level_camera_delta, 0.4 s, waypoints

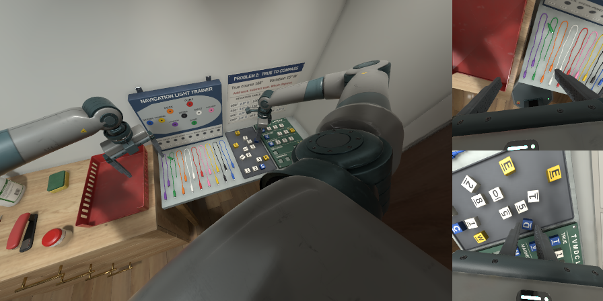R 194 694 604, 0 100 0, 15 0 99, 33. L -326 528 311, 0 100 0, 74 0 67, 128. Base. Camera 750, 0 81 58, 100 0 0

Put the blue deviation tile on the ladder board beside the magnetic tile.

R499528499500500500500 L500500500500500500500 B500500500
